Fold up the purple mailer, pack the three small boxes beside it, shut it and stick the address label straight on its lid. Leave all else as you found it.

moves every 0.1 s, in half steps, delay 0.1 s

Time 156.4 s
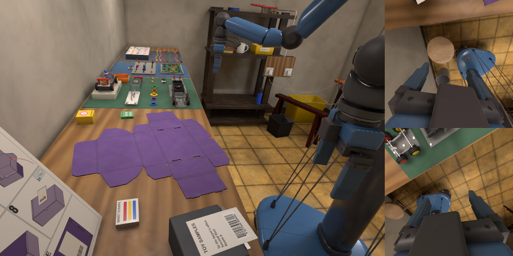C530 R535572541500600500516500599094e608522509 L574571337500600500516500599094e635537383

hold
B502498503
B506495510
B512489520
B518484529
B523479538
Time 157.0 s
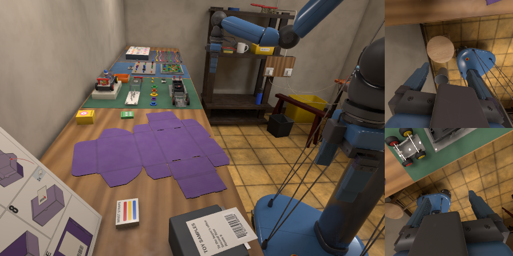C530 R526571538500600500510500599094e600522511 L576571336500600500510500599094e634537386

B527476545
B531473552
B534471556
B536470559
B537470560
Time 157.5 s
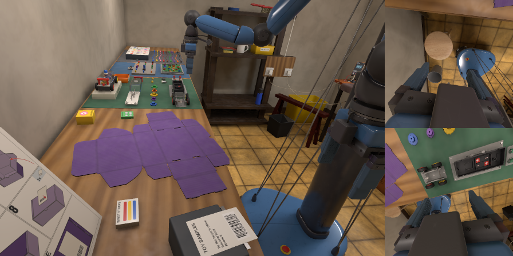C530 R492571525500600500490500600094e570522513 L581571338500600500490500600094e629537398

B536470560
B535471557
B532473553
B529475548
B524479541
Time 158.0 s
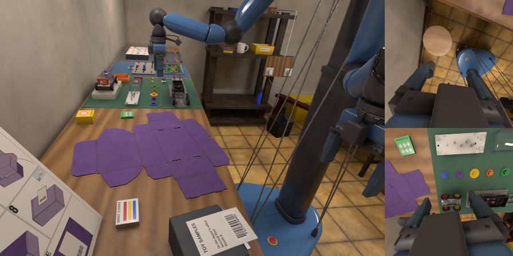C530 R459572504500600500469500595094e539522509 L586571340500600500469500595094e620537408

B519483533
B513488524
B508492514
hold
hold
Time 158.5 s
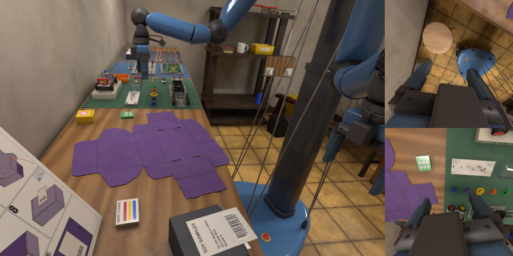C530 R448572495500600500462500593094e527522506 L588571341500600500462500593094e616537412

hold
hold
hold
hold
R502498486498500504491 L455498512499500506491
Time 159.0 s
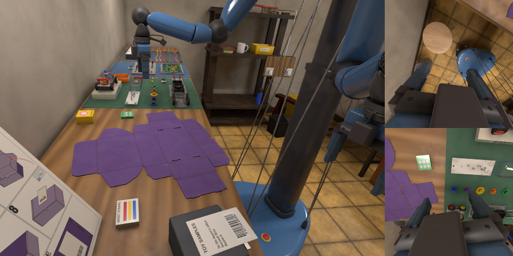C530 R449572495500600500462500593094e528522506 L588571341500600500462500593094e617537412

R507496471495500511481 L413496522495500511481
R510494466495500513500 L398494525495500513500
R510494466495500513472 L396494526495500513472
R508494465495500513500 L395494525493500515500
R506496467495500513463 L395494525494500516478
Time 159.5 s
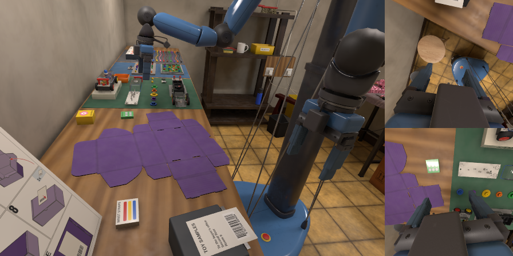C530 R451570486489599496462500593081e535526504 L562570347489599495462501593066e615537410

R508496465495500513500 L396494526496500515500
R508496465493500515481 L395494527496500515491
R509494467493500515500 L394494526496500515500
R509494467494500512490 L396494526495500513491
R508494465494500512500 L396494526493500515500
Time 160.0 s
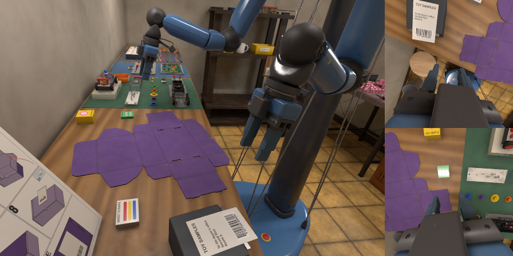C530 R453569477476597490462500593038e543530503 L534569354477597490462500593038e608536406

R508494465495500513491 L395494525494500516491
R510496466495500513500 L395494525496500515500
R508494465495500513491 L395492525496500515490
R509494467495500513500 L394492526495500513500
R508494470494500512500 L402492524495500513500
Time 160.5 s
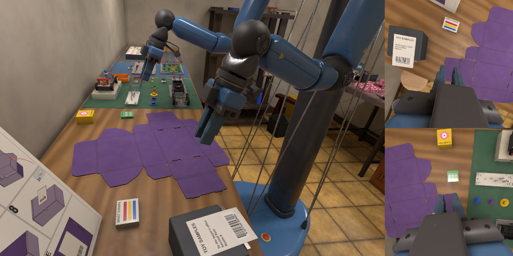C530 R455567467464592486462500593020e550532503 L505567361465593485462500592019e596534403

R506496481 L440494515497500510500
R501498494500500503500 L479498505
hold
hold
hold
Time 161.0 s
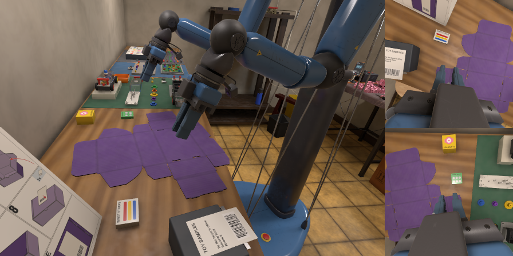C530 R456567465461591484462500593020e551533503 L497567363461591484462500592019e592532402

hold
hold
hold
L503498500
hold
hold
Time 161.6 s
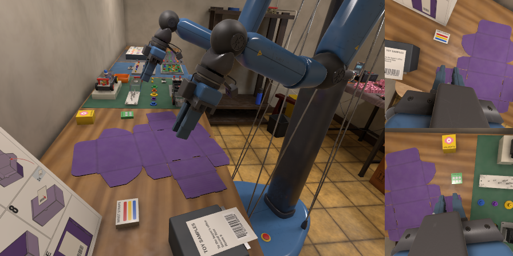C530 R456567465461591484462500593020e551533503 L497567363461591484462500592019e592533402

L500500500
R500504500 L500504500
R500516500e500518500 L500518500e500518500
R500534500e500536500 L500534500e500536500
R500546500e500544500 L500546500e501544502
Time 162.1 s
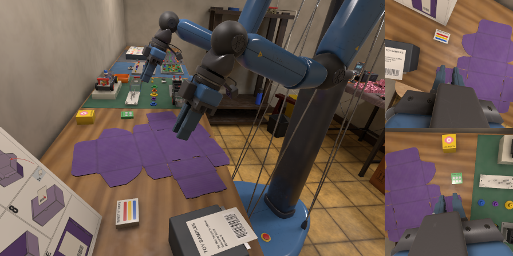C530 R456570465461591484462500593020e551536503 L498570363461591484462500592019e592536402

R500548500e501542502 L499548498e503542500
R502546499e501542502 L500546500e503542500
R502536499e500540500 L500536500e500542500
R500520500e497532500 L501518502e499532498
hold
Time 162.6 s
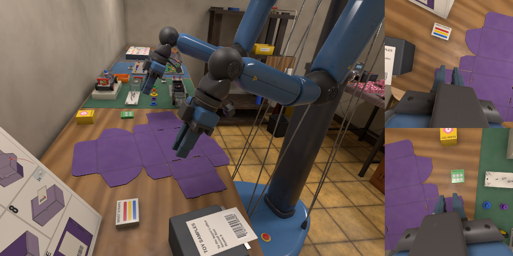C530 R456582465461591484462500593020e551547503 L497582363461591484462500592019e592547402

hold
L500500500
hold
hold
R497522500 L496522498
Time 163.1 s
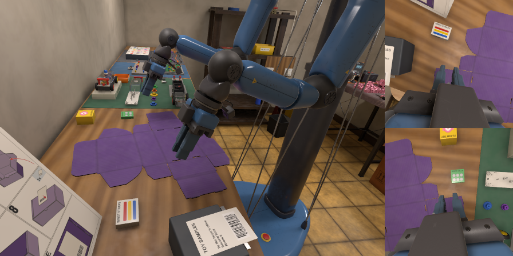C530 R456582465461591484462500593020e551547503 L497582363461591484462500592019e592547402

R490558497 L489558495
R487580495 L484582494498502501500
R484584494 L484586494
R487576495 L488578496
R493566497 L493566497
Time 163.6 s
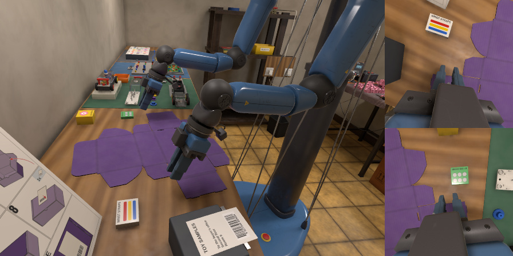C530 R452601463461591484462500593020e550547502 L494601362461591484463500593019e591547402

R499550498 L497548500
R501532502 L500532500
R515516507 L516516506
R538506515 L538506515
R555504523 L554506521
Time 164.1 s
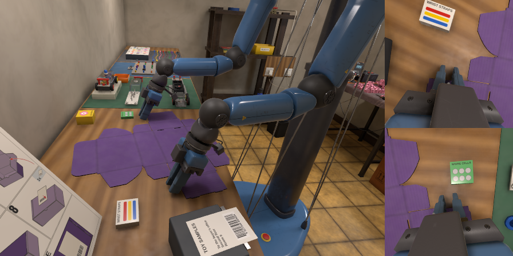C530 R455609464460590484463500593020e553548503 L496609363460590484463500593019e594548403

R562504525 L562506525
R558504523500498497500 L558506523
R544504518 L545506519
R531504513 L532506514
R520504508 L520506508
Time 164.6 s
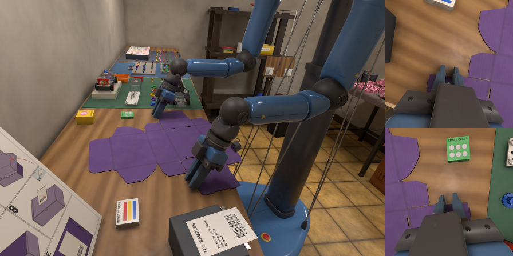C530 R467609469460590483462500592020e564551508 L508609368459590483463500593019e606551408

R512504506 L513506505
R508504504
hold
hold
hold
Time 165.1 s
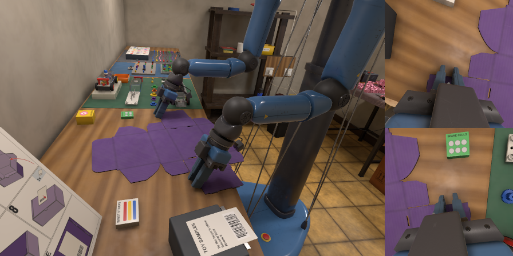C530 R468609470460590483462500592020e566551508 L509609368460590484463500593019e606551408

R504500502500500497503 L507500503500500497503
R500476493502494499500 L507476507499504498500
R493450483501486502510 L509448513494510499509
R489454471502476503500 L519454523488520501500
R490478465502468503507 L531478534482528503507
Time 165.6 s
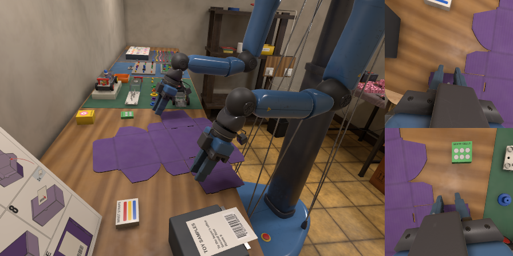C530 R467602466461590480452499588030e564550508 L512601371459589483470504595028e610551410

R490492461501464504500 L535490539481530504500
R491494460501462504507 L536490541482530503506
R493494459502462503500 L538490540483530504500
R492494461503464505507 L538492540482530505506
R492494461502464506500 L536492541481530504500
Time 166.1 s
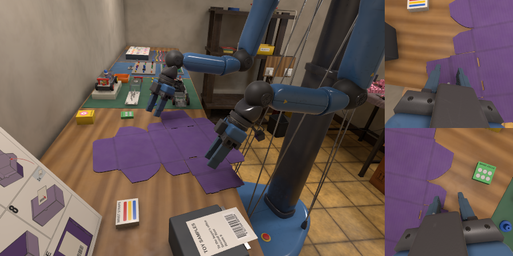C530 R464600455467589470425495566051e557549504 L522599382450584481498521598046e628551416

R494494460501464504507 L536490541482530503506
R492492461501462504500 L536490541482528503500
R492494461501462504507 L536492541483528504506
R492494461502464506500 L537492542483530504500
R494494460503464505508 L537492542482530503506
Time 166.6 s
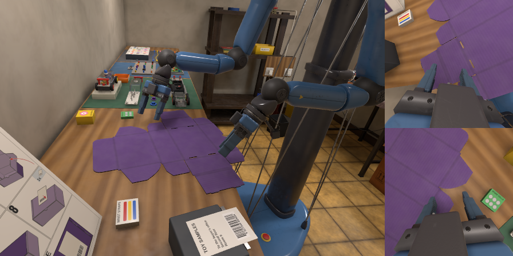C530 R462598444475588460407490536065e550547501 L532596394442579482523538590058e645547417

R495494462502464503500 L536492541482530503500
R494492463501464504507 L536492541483530504506
R492494461502462506500 L534492542482530505500
R494494463503462505507 L533496543481530504500
R494494463502464503500 L526502540482530503500
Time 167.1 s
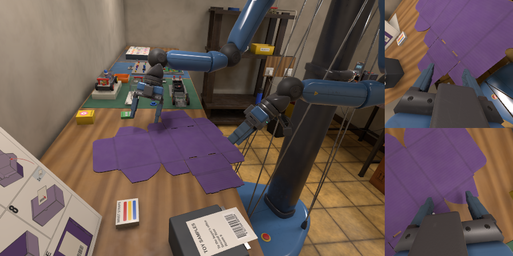C530 R461597434486588455401485501087e540542495 L541594405435574485545554571070e659541412

R494494463501464504507 L520510535483530504500
R494494463501464504500 L513516532483530504500
R493494466501466504500 L509520533482530503500
R495496479502478503500 L507522531482530503500
R500498493 L507522531482530503500
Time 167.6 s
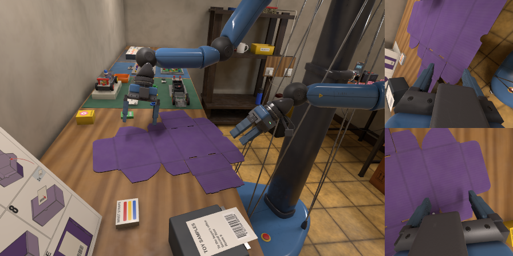C530 R459596425497589454406482471094e531536489 L545598414429570493560565546070e663539404

L509522533482528503500
R501498502 L507520531483526504500
L505514518490518502500
hold
hold
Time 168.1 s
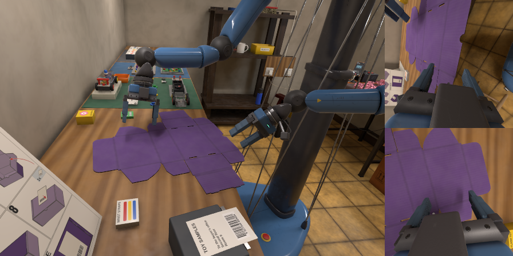C530 R459595425497589454406482471094e531536489 L546603420427568498566571526070e662538399

hold
R503536500 L486512500
R507568503 L474526501
R505560504 L468530500
R501532502 L468530500
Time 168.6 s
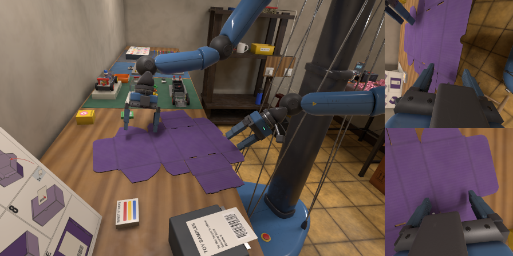C530 R460606425497589454406482471094e530535488 L542607420427568498566571526070e658541402

R500512500 L471530501
L473528500
L477520499
L484506499
R501510502 L486464498
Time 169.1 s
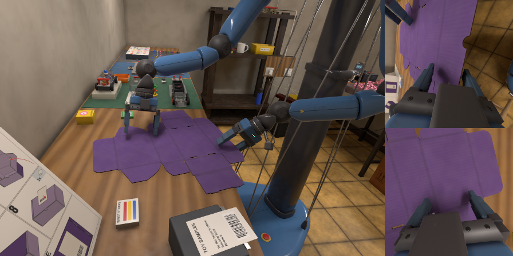C530 R460606425498589454406483471094e530535488 L535613420427568498566571526070e651544405

L484422494
L483410493
L480414492
L474420491
L470424489
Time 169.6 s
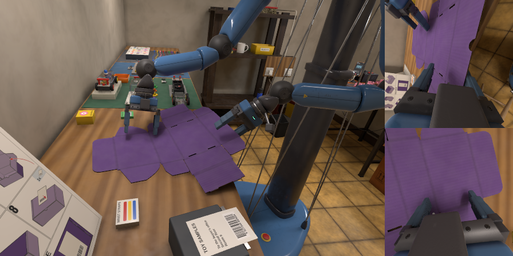C530 R460606425497589454406482471093e530535488 L531591418427569498566571526071e652544407

L470438489
L474454491
L478470493
L485482496
hold
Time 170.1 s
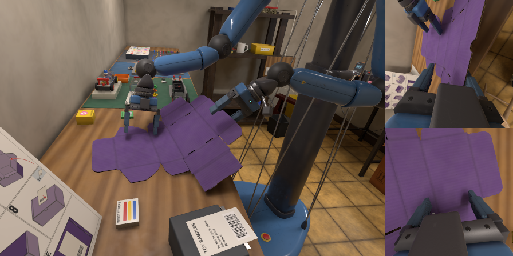C530 R460606425498589454406483471093e530535488 L526580416427569498566571526071e648546410

hold
L497500500500500500460
L497500500500500500460
L497500500500500500460
hold
L497500500500500500460
L497500500500500500460
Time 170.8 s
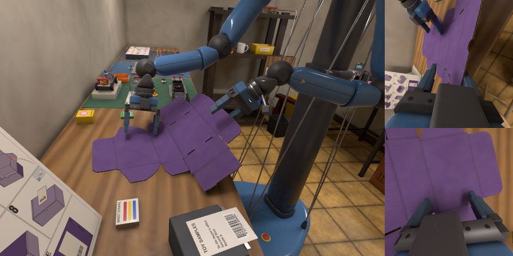C530 R460606425498589454406483471093e530535488 L526580416427568498566571526045e648546410

L497500500500500500462
hold
hold
hold
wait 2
L477486492505498487500
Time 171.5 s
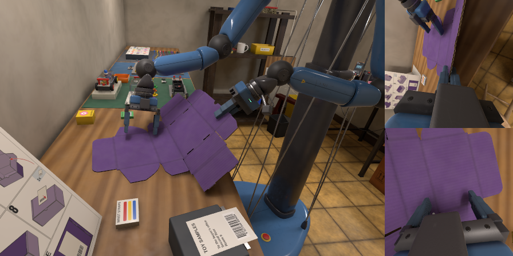C530 R460606425498589454406482471093e530535488 L526580416427568498566571526007e648546410

L457470484510498473500
L446464479513500469500
L443470479513500469500
L441476478514498468500
L438478478514498468500
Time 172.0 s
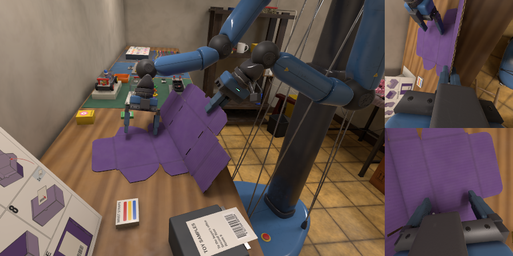C530 R460606425497589454406482471093e530535488 L515572412446584506581550532007e617551413

L434486475513498469500
L433494474513500469500
L433504474513500466500
L438510475513498469500
L461514483507498483500
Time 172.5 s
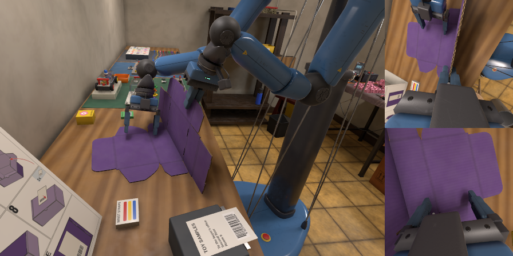C530 R460606425497589454406481471093e530535488 L498567405473595517591520536007e582544407

L492514496503498493500
L534514513502498496500
L567518526501498494500
L579528533503498493500
R502504503 L579538533504500492500
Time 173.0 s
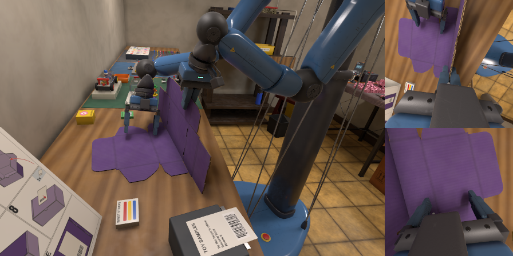C530 R460606425497589454406482471093e530535488 L504568408479596519592513537007e590547408

R510470515 L572550530504500492500
R520430528 L567560529504498492500
R520410539 L563570527503498490500
R522414548499502498489 L555574523503500490500
R518440553499510488500 L544580518503500490500
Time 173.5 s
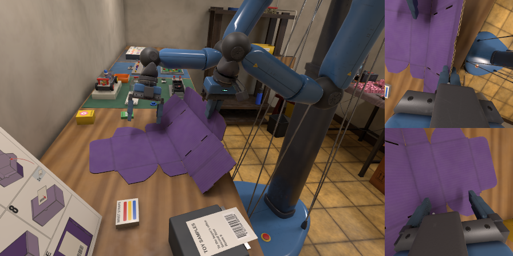C530 R463591432496589454406481471094e538541495 L522582415484596521592507538007e609551412

R512468555499520478479 L534580513503500490500
R508486563499524474500 L520570508504500492500
R507496569499526474485 L511556505503500493500
R506498571499526474500 L507538503
R508498570499526474490 L504524502
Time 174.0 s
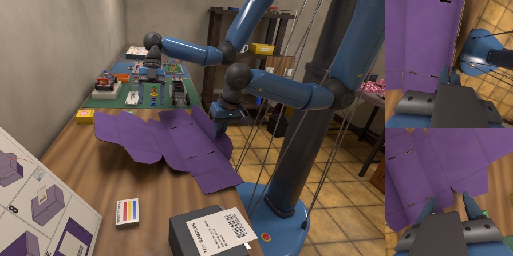C530 R466585449505588453400501491062e539543501 L529600418489597523593501537007e614551412

R507500569500524473500
R505502560500524473500 L503512500
R500504534499526474500 L502512499502500496500
R498508511500526476500
R498508501502524474500
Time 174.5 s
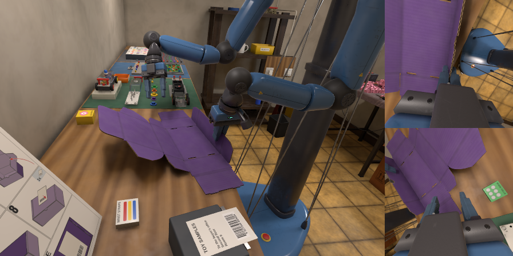C530 R468585464515585449404525515052e537542506 L529601418489597523593502537007e614551412

R499506496499524474497
R497506492499526474500 L503512500
R497506492499526474500
R498506490500526476500
R496506488500526476500
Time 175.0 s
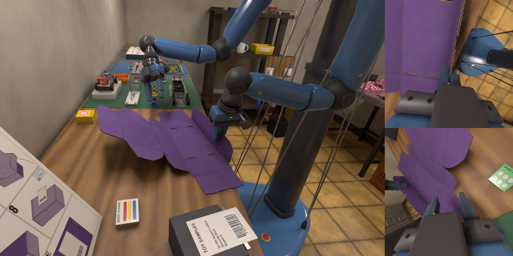C530 R468587462522580444420548536049e533540506 L529601418489597523593502537007e614551412

R496508488499524474500
R498508490499524474500
R498508490500526476500
R496506488500526476500
R496506488499526474500
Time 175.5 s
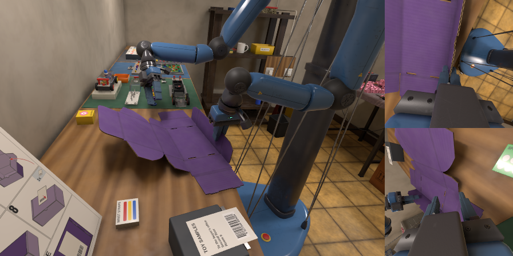C530 R467588459527574438445564553049e530539506 L529601418489597523593502537007e614551412

R496508488499524474500
R496508488499524474500
R495506489498524477500
R495504493500516486500
hold
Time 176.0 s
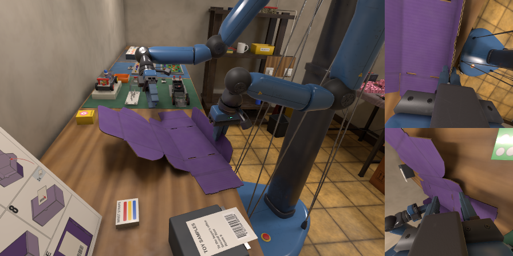C530 R466590457528567431474575561049e528537507 L529601418489597523593502537007e614551412

hold
hold
R498540487
R496574476
R496564481
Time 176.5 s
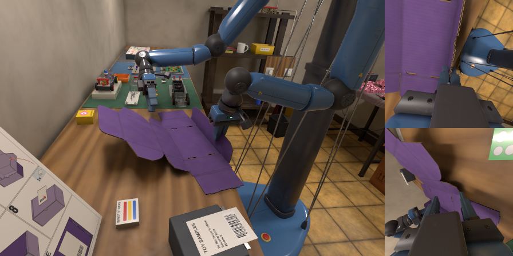C530 R466598454528566431475575561049e525535505 L529601418489597523593502537007e614551412

R498534487
R506514474
R517502459
R525484466
R529470485
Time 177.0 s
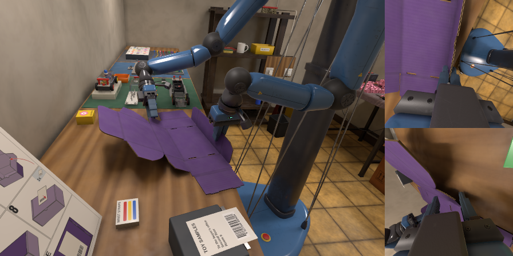C530 R469601447528567431475574562049e526536502 L529601418489597523593501538007e614551412

R531464493
R534464493
R541466481
R548472467
R546488453
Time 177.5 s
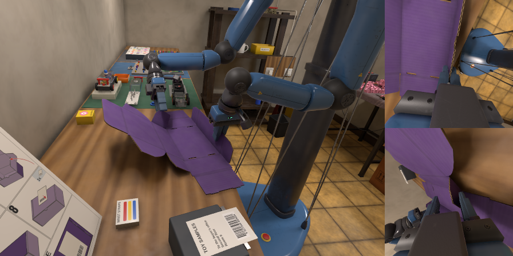C530 R480592443528567431475574562049e540543503 L529601418489597523593501537007e614551412

R538502449
R523514452
R508522455
R500528461
R495528469
